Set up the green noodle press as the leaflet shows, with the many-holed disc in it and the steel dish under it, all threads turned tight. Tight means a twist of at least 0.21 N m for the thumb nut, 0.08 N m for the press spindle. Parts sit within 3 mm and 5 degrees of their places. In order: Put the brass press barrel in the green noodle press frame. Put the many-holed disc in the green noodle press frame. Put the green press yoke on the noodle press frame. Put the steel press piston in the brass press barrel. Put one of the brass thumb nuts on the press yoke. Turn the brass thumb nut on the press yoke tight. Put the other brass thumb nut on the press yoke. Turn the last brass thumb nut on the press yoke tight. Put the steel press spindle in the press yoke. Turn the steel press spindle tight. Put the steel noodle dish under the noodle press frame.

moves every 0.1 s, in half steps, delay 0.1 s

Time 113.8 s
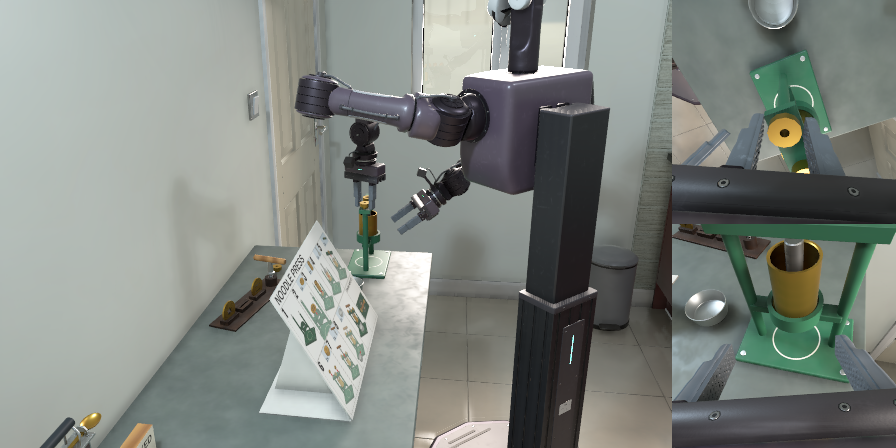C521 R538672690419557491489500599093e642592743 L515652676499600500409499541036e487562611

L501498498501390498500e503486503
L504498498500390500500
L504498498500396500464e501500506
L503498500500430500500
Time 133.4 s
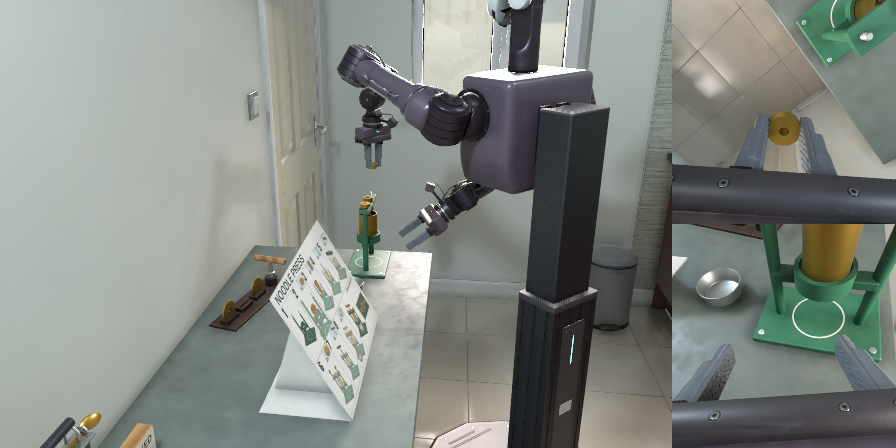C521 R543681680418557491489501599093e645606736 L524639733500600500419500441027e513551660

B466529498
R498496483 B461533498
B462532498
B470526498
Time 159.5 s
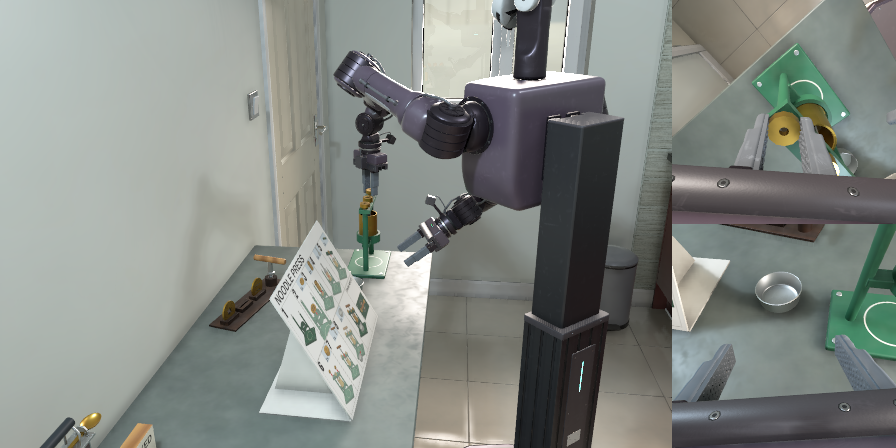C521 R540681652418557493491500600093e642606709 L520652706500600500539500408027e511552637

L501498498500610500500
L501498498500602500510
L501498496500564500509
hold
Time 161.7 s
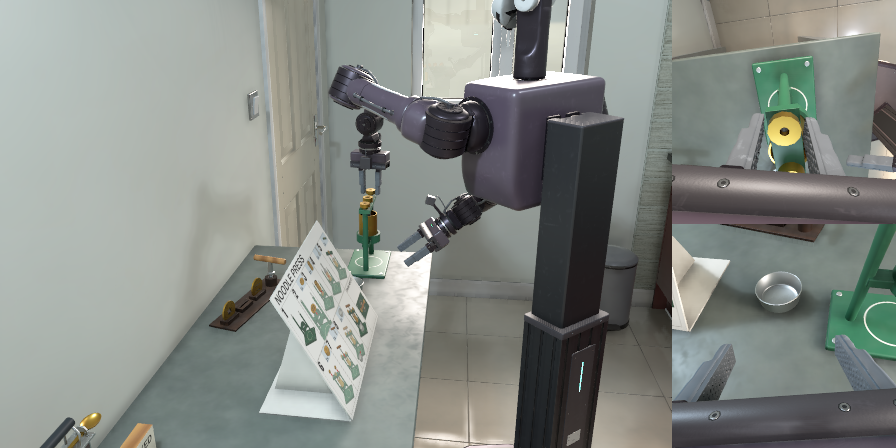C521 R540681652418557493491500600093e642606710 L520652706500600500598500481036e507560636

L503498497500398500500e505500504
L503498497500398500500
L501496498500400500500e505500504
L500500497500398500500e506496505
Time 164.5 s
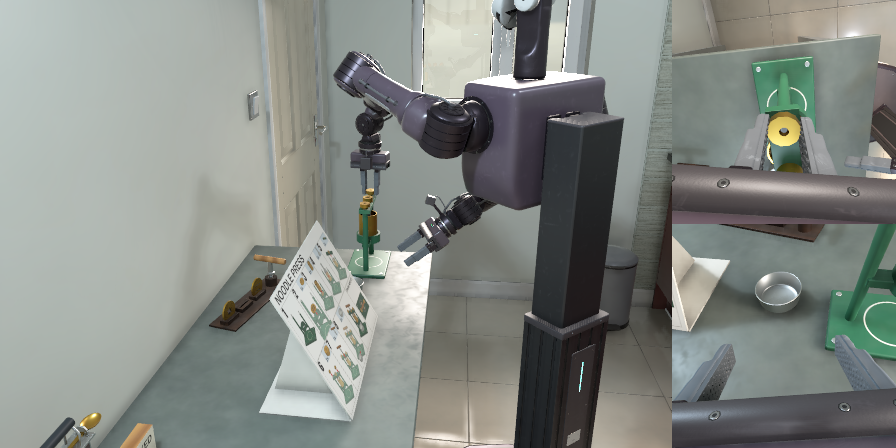C521 R540681652418557493491500600093e642606709 L521652706500600500584500445027e511553637

L500498497502608501500e505500504
L500498497502600501500e497510503
L500498497501562498500
L500498497501524498500
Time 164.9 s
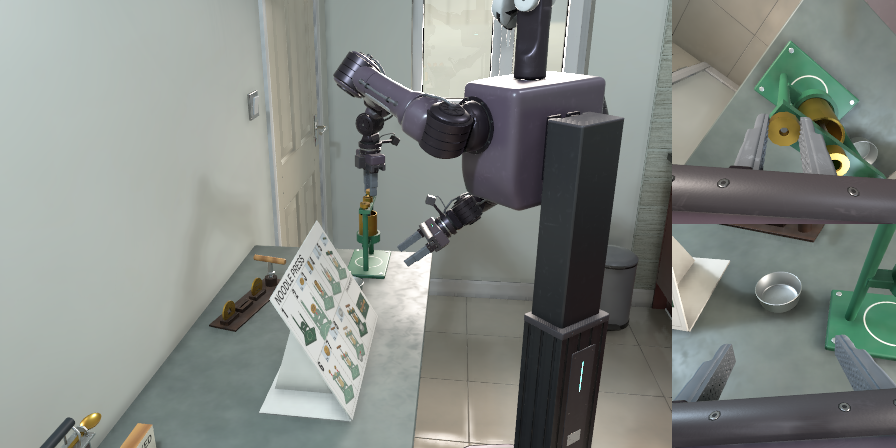C521 R540681653418557493491500600093e642606709 L521652706500600500533500406027e511553636

hold
hold
L500498497502502501510
L500498497502502501509
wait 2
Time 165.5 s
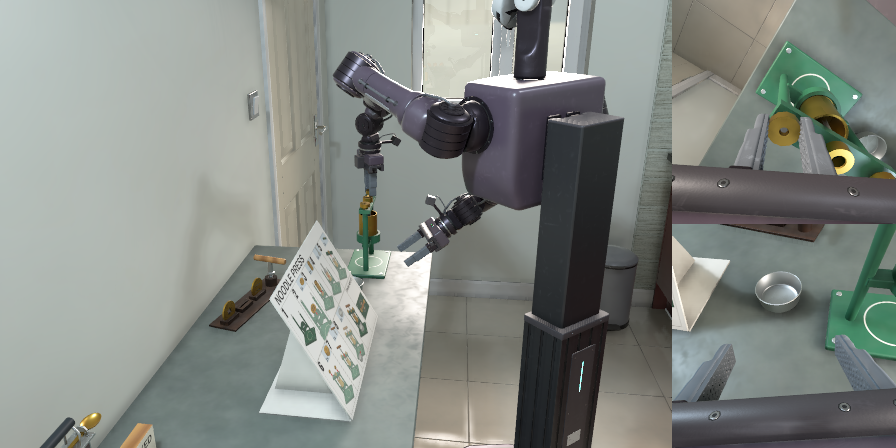C521 R540681652418557493491500600093e642606709 L520652706500600500531500405029e510553636

L503500497500502500500
hold
R500498497 L503496497
R488500496 L501484498
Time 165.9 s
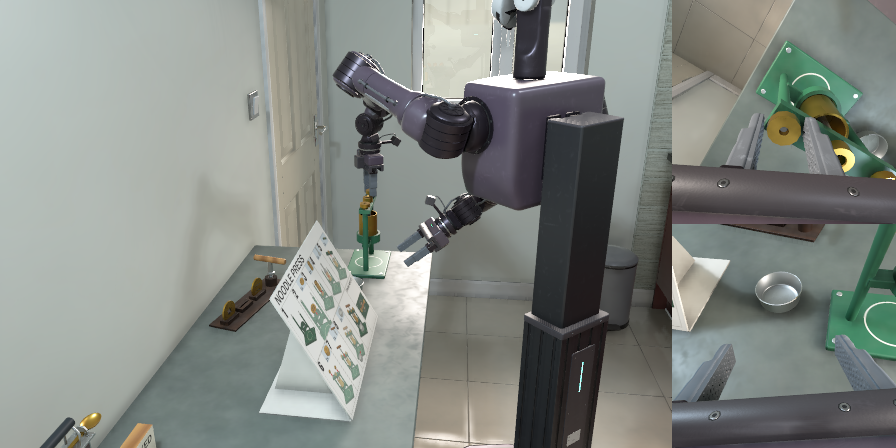C521 R540681652418557493491500600093e642606709 L520652706500600500530500405036e511553636

R472504493 L500468497
R445508489 L495442493500498500500
R420510484 L486424486500496500540
R411512482500498500500 L454428468500486500540
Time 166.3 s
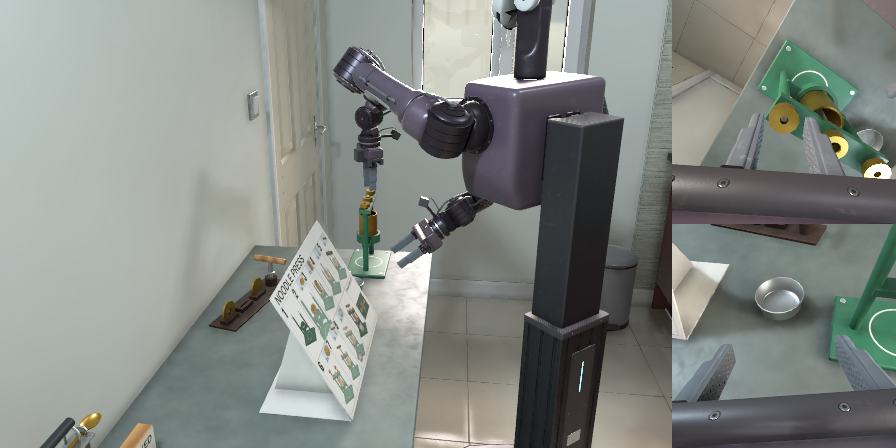C521 R530682651418557493491500600093e633609706 L520643706500600500531500405036e510546633

R414510482 L420446446500474500540
R436508487 L402476434500468500540
R461504491 L398504433500468500540
R484500497 L402532436500468500540
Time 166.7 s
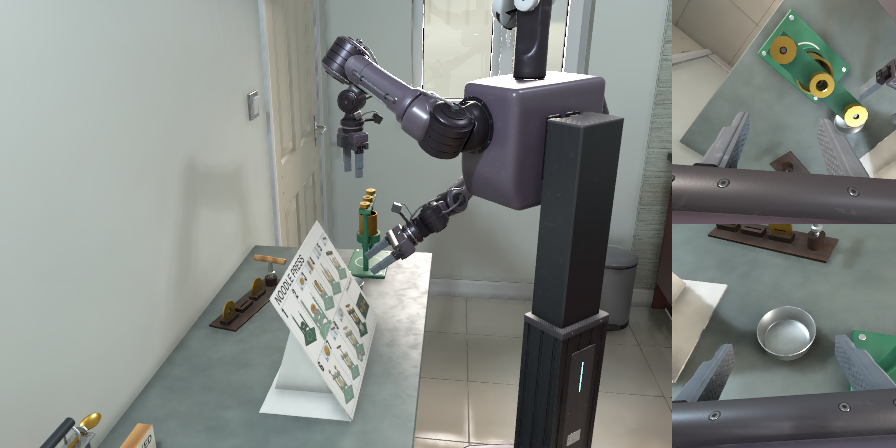C521 R514684648418557492490500600093e623612700 L502634694500600501549501413077e500544619

L410552440497468500500
L413562442499468502500e459550464
L413564442500468500500e461556463
L410564440500468500500e467556468
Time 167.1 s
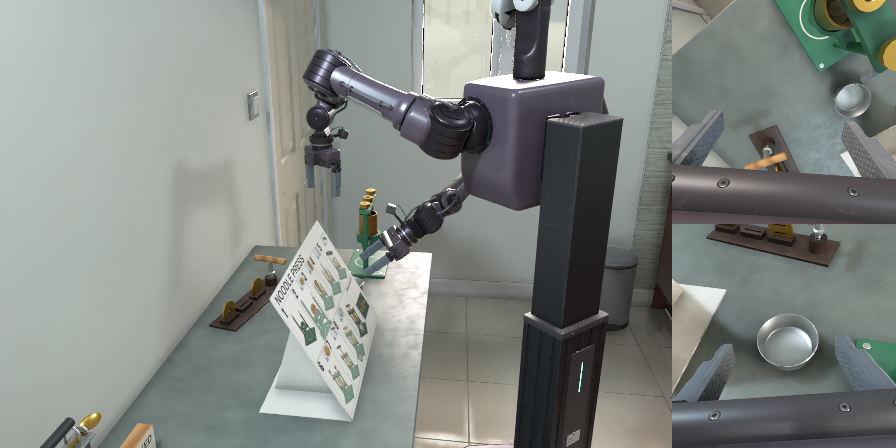C521 R513685648418557492490500600093e622612700 L481646682500600500568500427110e491553609

L410562440499470502500e473556473
L411562441500470503500e478556477
L413562442502470501500e482556481
L422556447500472500500e489550491
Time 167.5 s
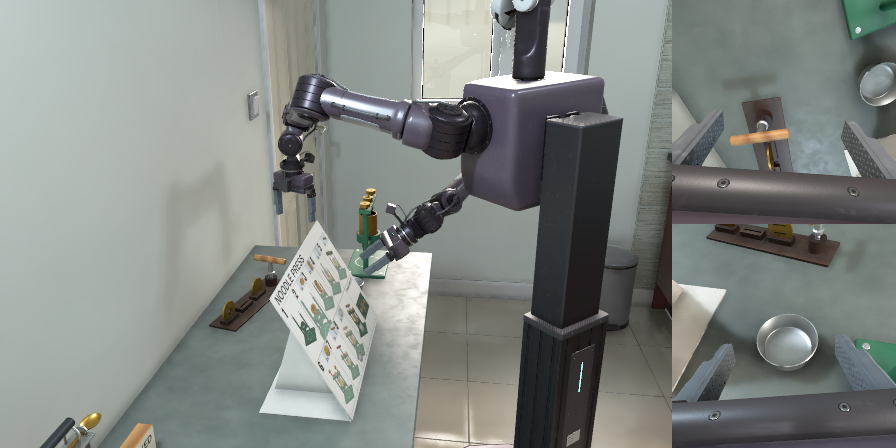C521 R512684648418557492490500600093e622612700 L460660668500600500584500445110e485565602

L434548454500476500500
L455532469500482503500
L474518481500490503500
L491504492
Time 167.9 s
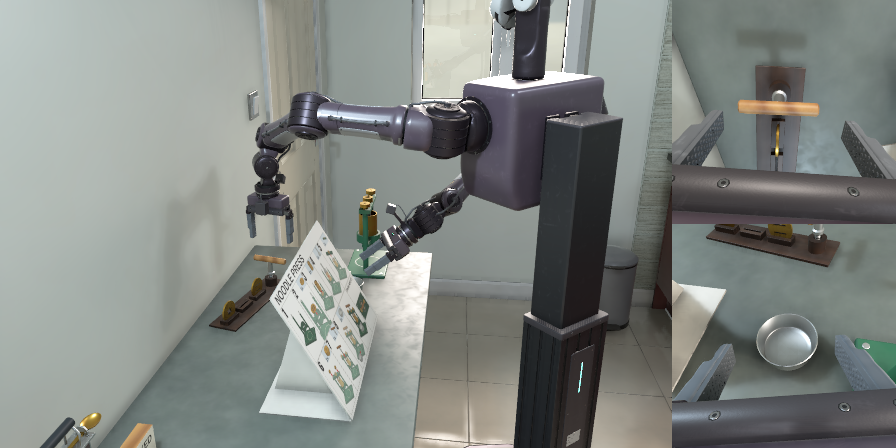C521 R512685648418557492490500600093e622612700 L446670660500600500591500460110e484571601

L501500496500498500500
hold
hold
hold
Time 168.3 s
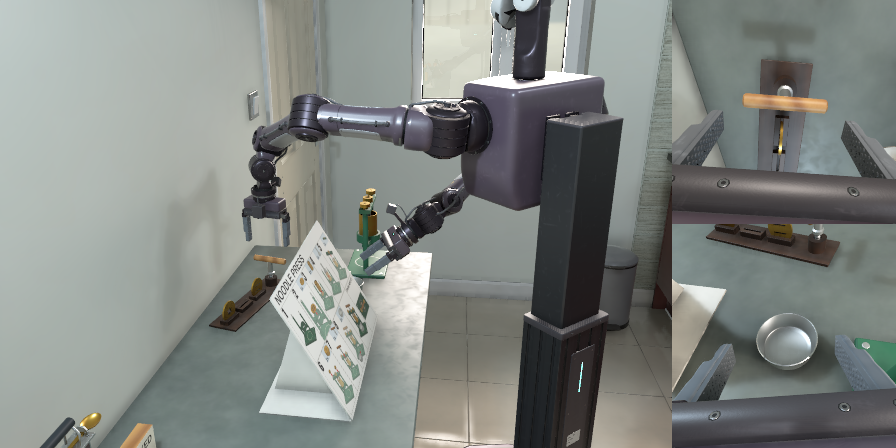C521 R513685648418557492490500600093e622612700 L445671659500600500592500461110e484571601

hold
L506496499
L507494501
hold
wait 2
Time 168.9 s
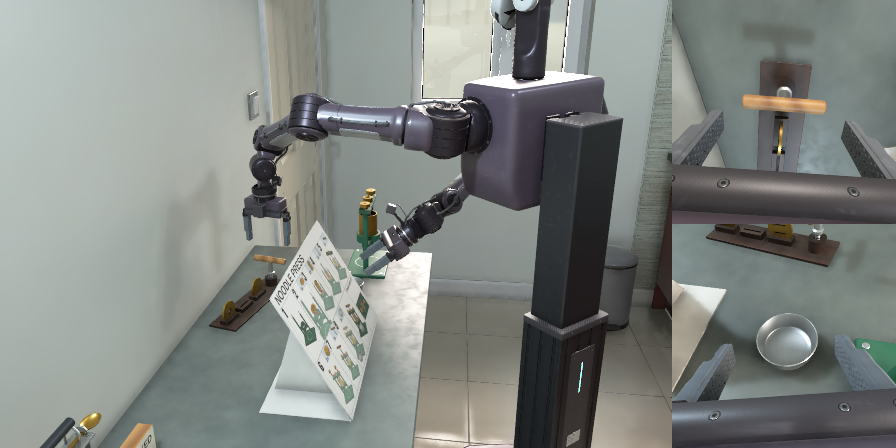C521 R513684648418557492490500600093e622612700 L446670660500600500592500461110e484571601

L504508498
L504520498
L504536498
L504548498
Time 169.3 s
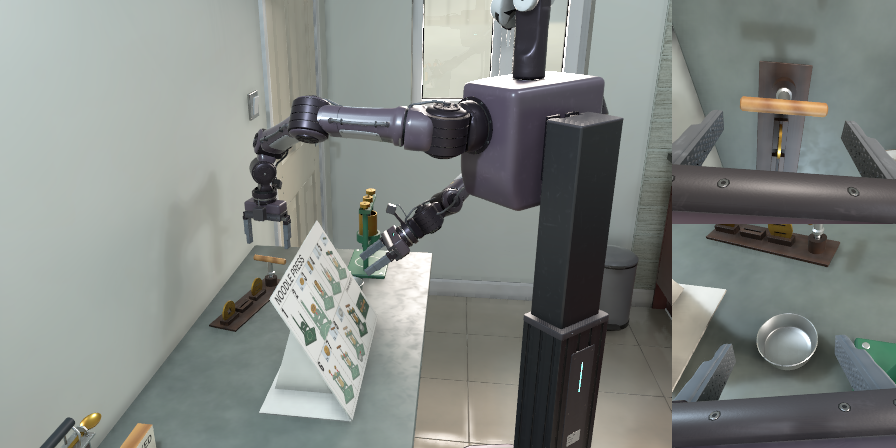C521 R513684648418557492490500600093e622612700 L446675660500600500592500461110e484573602

L504550498
L504544498
L504532498
L504520498
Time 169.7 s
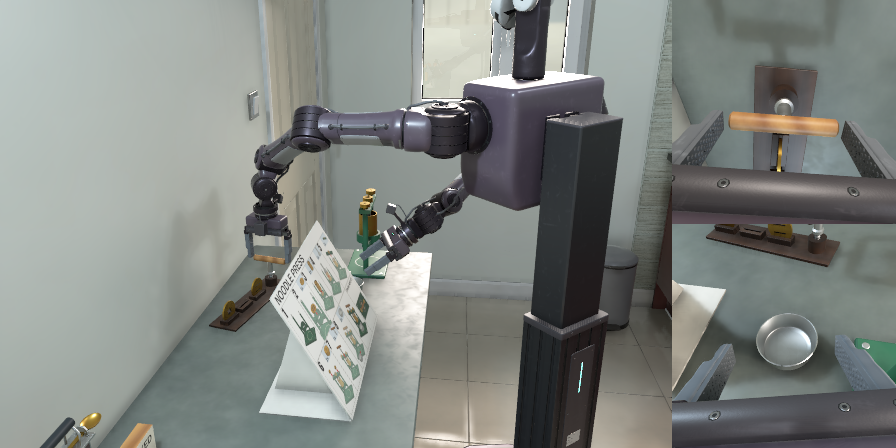C521 R513685648418557492490500600093e622612700 L446685659500600500592500461110e485579605

L504508498
hold
hold
hold
L503498500500500500460
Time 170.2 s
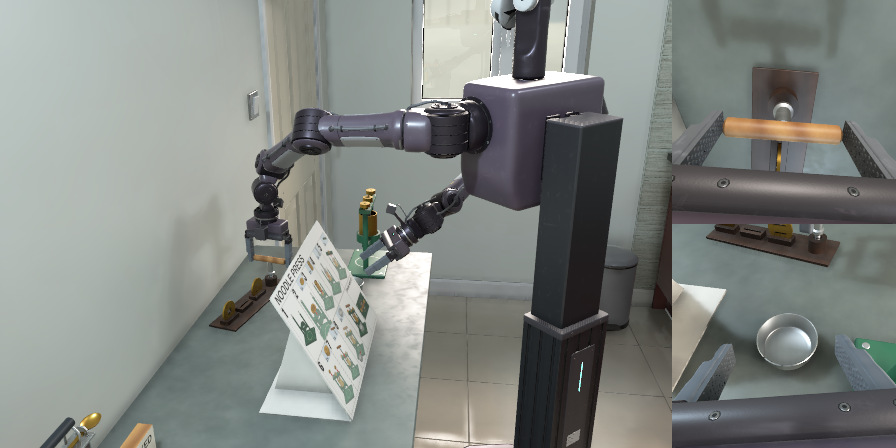C521 R513684648418557492490500600093e622612700 L446687659500600500592500461110e485580605

L503498500500500500460
L504498498500500500460
hold
hold
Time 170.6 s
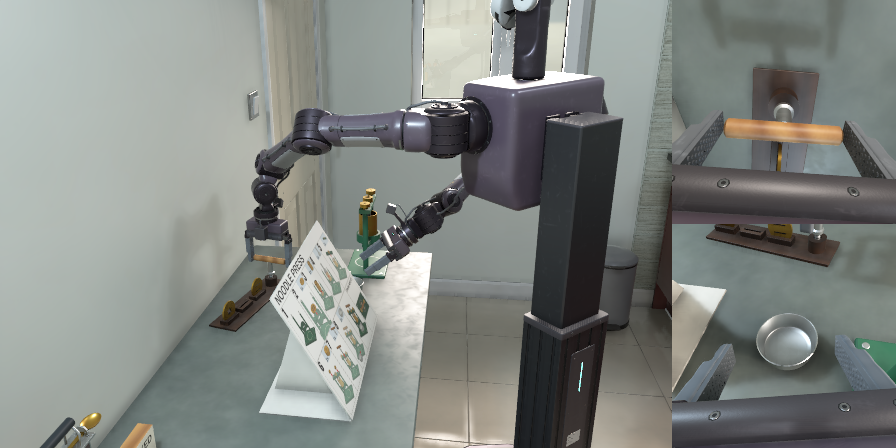C521 R513685648418557492490500600093e622612700 L446687659500600500592500461108e485580606

L504496498500500500460
L504496498500500500490
L503496500500500500490
L503488500499500502490
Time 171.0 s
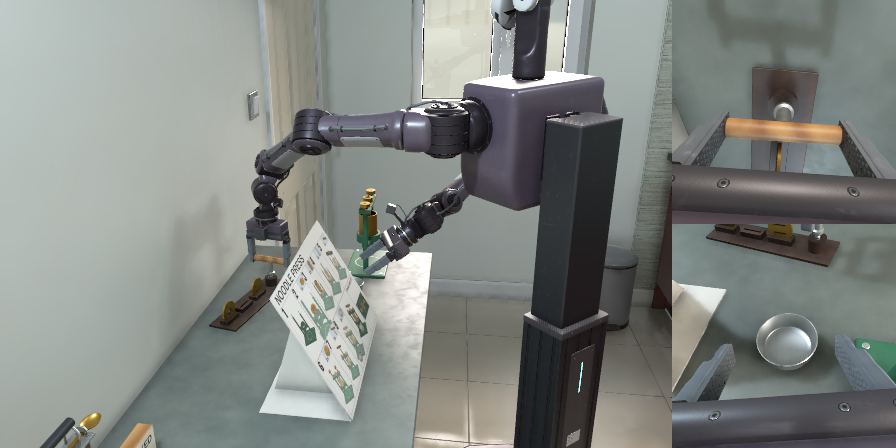C521 R513685648418557492490500600093e622612700 L446687660501600500592500461099e485580606

L504476498
L504452498
L507424498501498498500
L522406505501486498500
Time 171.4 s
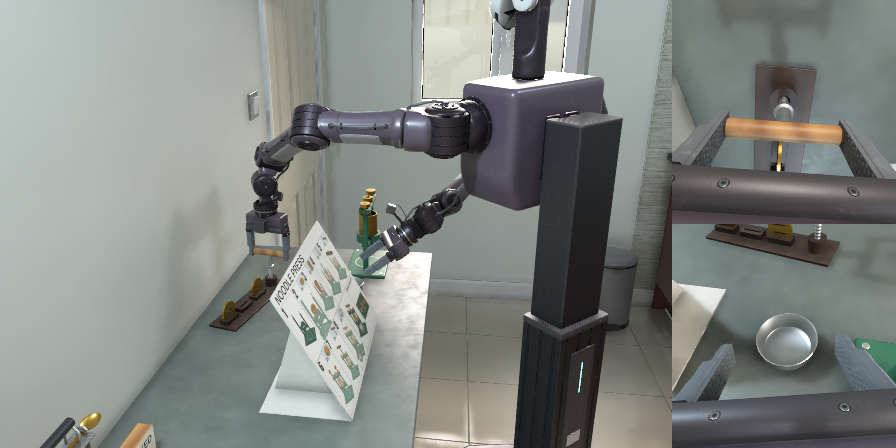C521 R513685648418557492490500600093e622612700 L446677660500600500592500461099e484574602

L546402516500468500500
L568404527499452502500
L585406535499440502500
L592412539498434499500e510460513
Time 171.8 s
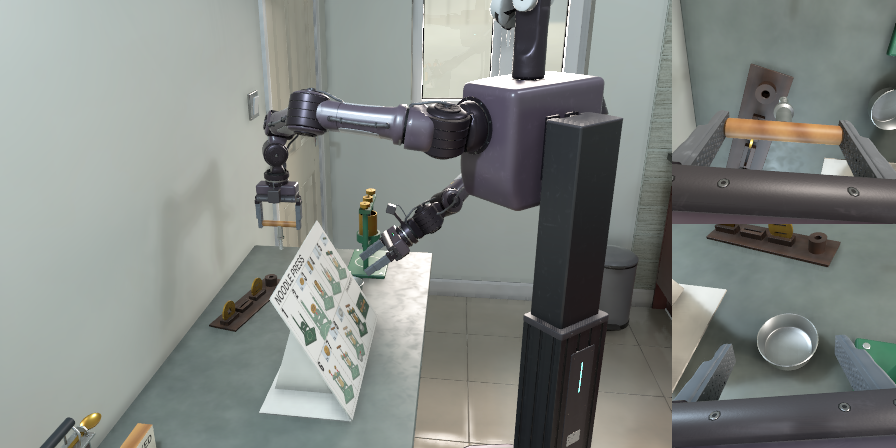C521 R513685648418557492490500600093e623612700 L459656665499600500600501494099e484566598

L592414539500432497500e518440522
L594412537500432500500e526428529
L594412537500432500500e529432531
L594412537500432500500e536432535
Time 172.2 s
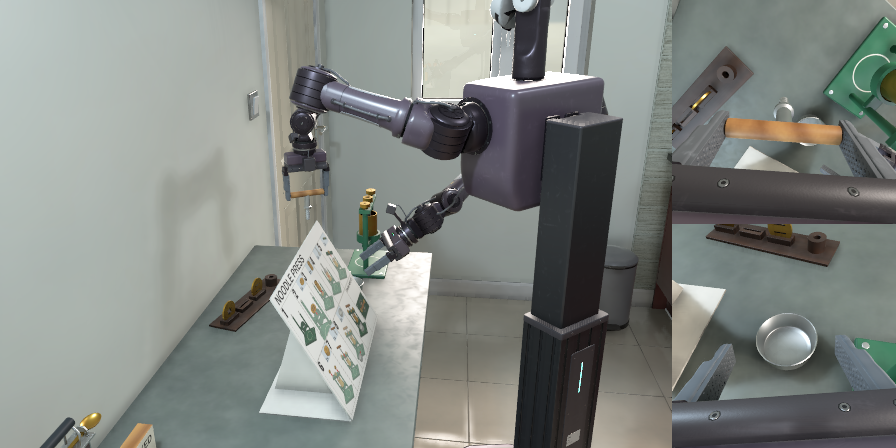C521 R513684648418557492490500600093e622612700 L479637674500600500590500545099e488552601

L592414539498432499500e547428538
L597424540498430499500e550434540
L606442544500426500500e550448546
L606472544500430500500e543470548
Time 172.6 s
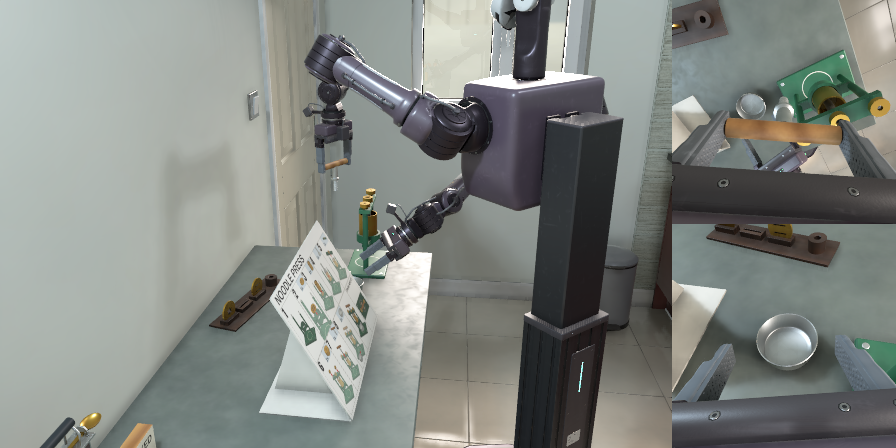C521 R513684648418557492490500600093e622612700 L500621683500600500554500584099e498537609

L598502541501438498500e531498551
L577516532501454498500
L550516520500470500500
L528508510500482500500
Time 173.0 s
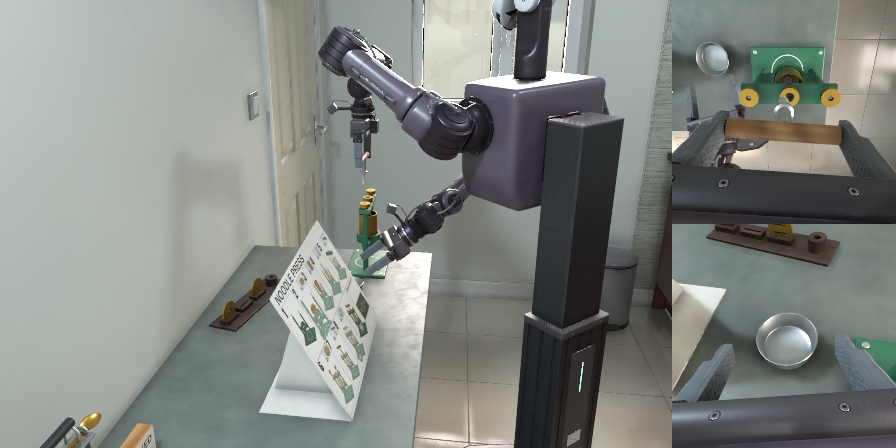C521 R513685648418557492490500600093e622612700 L517623691500600500521500598099e503538618

hold
hold
hold
hold
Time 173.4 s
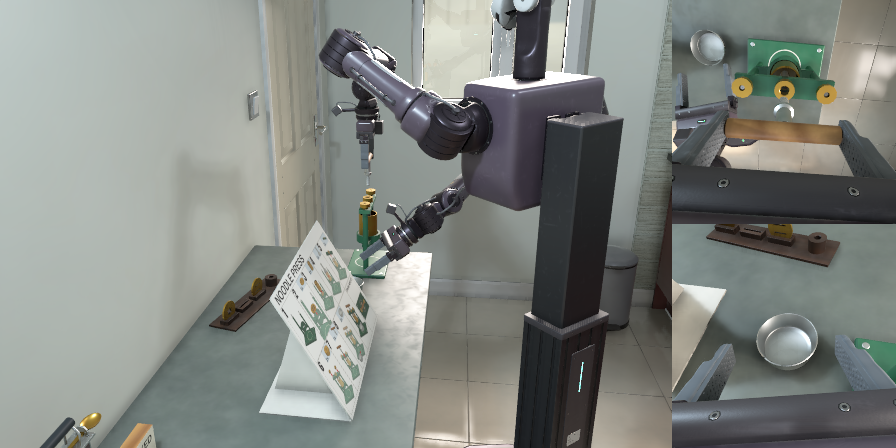C521 R513684648418557492490500600093e622612700 L518623691500600500518500598099e503538619

hold
hold
hold
L501498498
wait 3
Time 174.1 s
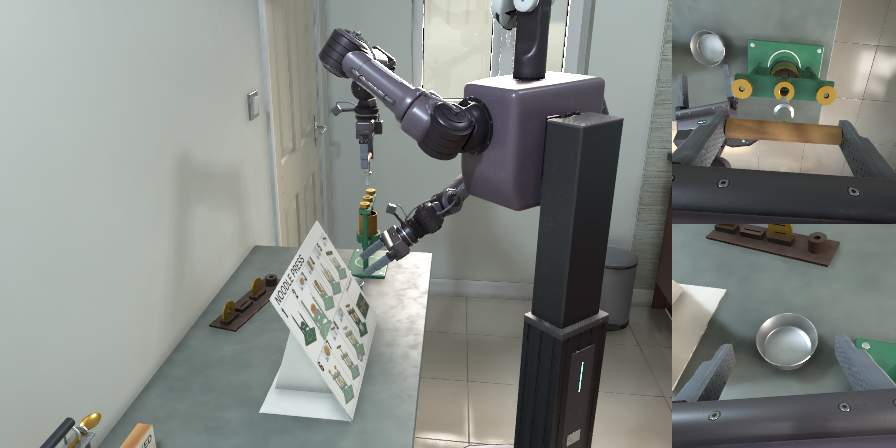C521 R513685648418557492490500600093e622612700 L518623691500600500518500598099e503538619

L504512498
L504524498
L503534500
L503536500
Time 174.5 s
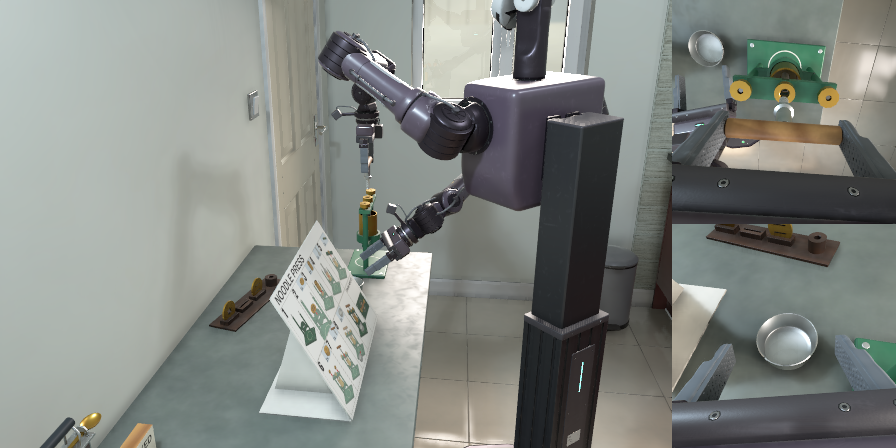C521 R513684648418557492490500600093e622612700 L518628691500600500518500598099e503541620

L501528498502500501500
L503516497
L504510498
L504508498
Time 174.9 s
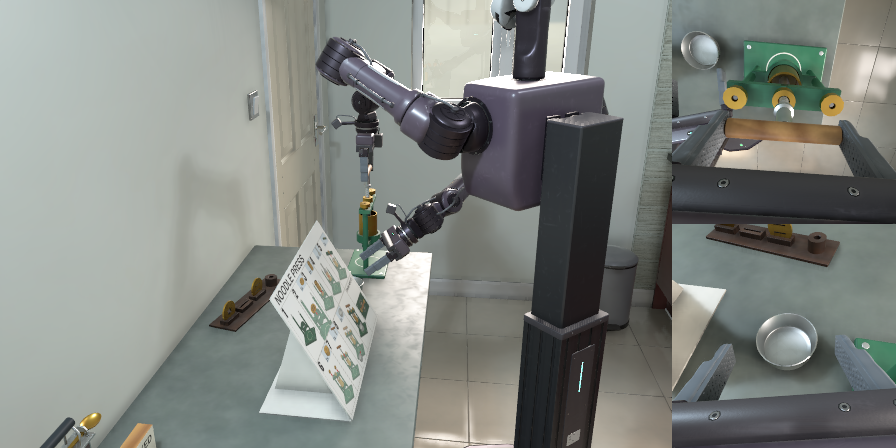C521 R513685648418557492490500600093e622612700 L518633691500600500518500598099e501543620

hold
hold
hold
L501502498500546500500
L501502498500592500500e515482504
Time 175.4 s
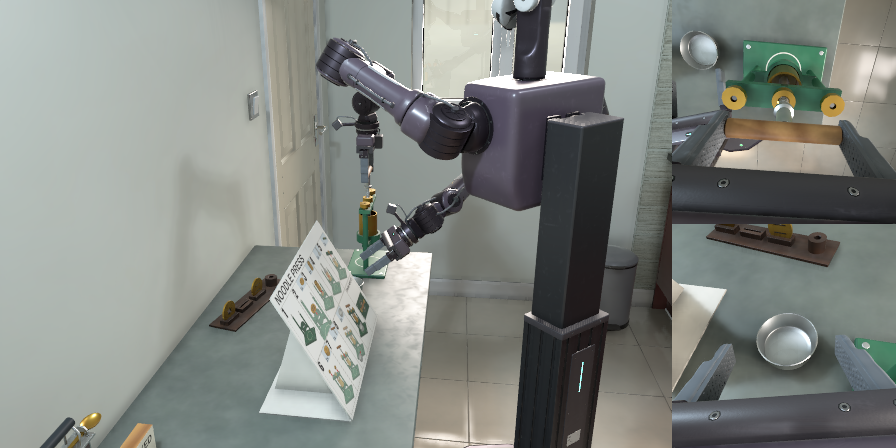C521 R513684648418557492490500600093e622612700 L518634691500600500523500597099e502543621

L501502498500608500500
L501502498500612500500
L501502498500612500500e508496506
L501502498499610502500e499508507
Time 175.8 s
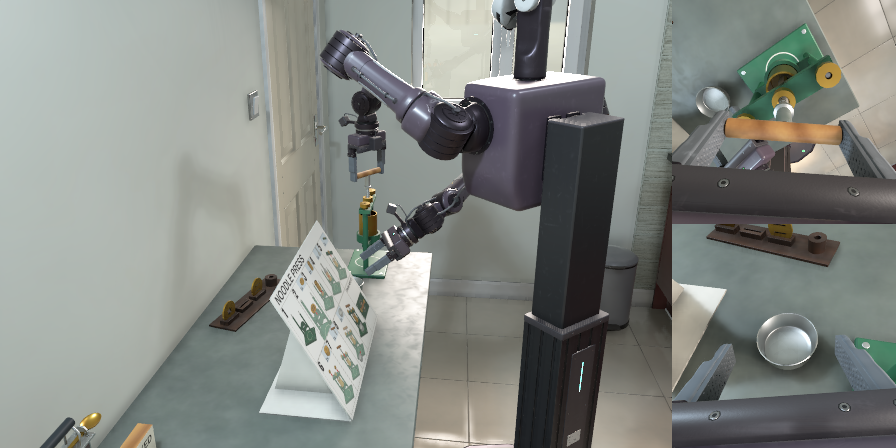C521 R513684648418557492490500600093e622612700 L518634691500600501587500550099e504539620

L501502498499610502500
L501502498500610503500e502502507
L501502498500610503500
L501502498500602503511e501506506
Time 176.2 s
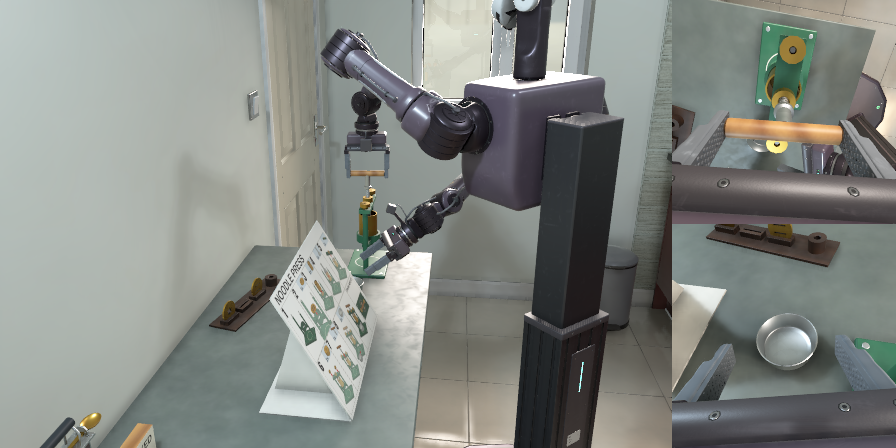C521 R513684648418557492490500600093e622612700 L518634691501600500595500469099e504538620

L501502498500564503500
L501502498502522501500
hold
hold
